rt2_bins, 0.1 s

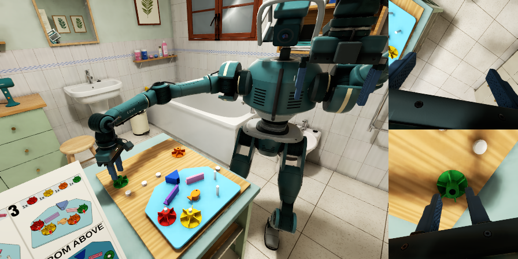R 543 -499 68, 1 0 -100, 93 36 1, 37. L 402 109 383, 0 0 -100, 0 100 0, 110. Base. Camera 885 11 527, -78 -40 -48, -43 90 -5

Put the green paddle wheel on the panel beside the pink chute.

0 128 128 123 128 128 128 169 128 128 128 128 128 128 0 128 128 128
